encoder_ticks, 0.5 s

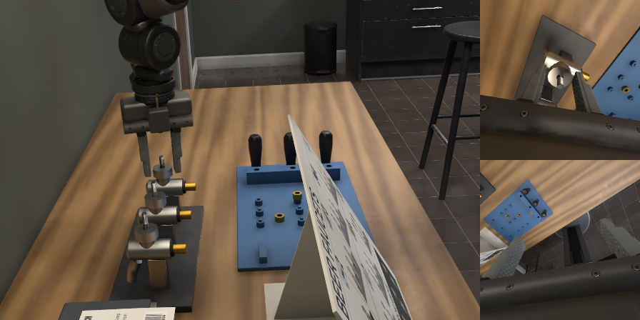R joints 150 -9 -131 96 -29 54 -158, 457 20 511, 0 0 -100, 0 -100 0, 110. L joints 73 43 -90 67 -75 -7 56, 568 423 114, 0 0 -100, -83 -55 0, 39. Torso joints 904. Camera 67 1291 552, 35 -85 -40, -93 -36 -5
3753,1947,552,3135,1714,2661,255,110,2881,2539,1029,2808,1197,1970,2690,39,904

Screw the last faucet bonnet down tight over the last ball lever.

3753,1947,553,3136,1714,2661,256,110,2880,2538,1029,2806,1198,1970,2691,0,904
